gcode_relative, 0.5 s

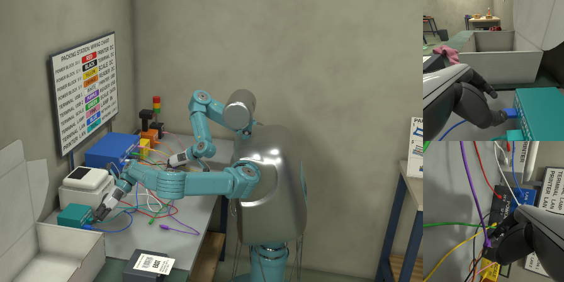R 479 -83 77, 39 -66 -64, 86 50 0, 5, tips 14 32 124, 17 60 125, 7 45 65. L 641 400 78, 62 19 -76, 27 -96 -2, 17, tips 15 -25 124, 15 -70 126, 6 -43 73. Base. Camera -3 1637 974, 16 -90 -40, -98 -19 4

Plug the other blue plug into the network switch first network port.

T1 G91 G1 X0.0 Y0.0 Z0.0 A0.0 B0.0 C0.0 S0.0
T2 G91 G1 X-36.9 Y-5.8 Z0.2 A-3.4 B9.5 C18.5 S16.4
T2 M100 (middle) 0.0 -0.1 1.1
M100 (base) -0.3 0.0 0.0
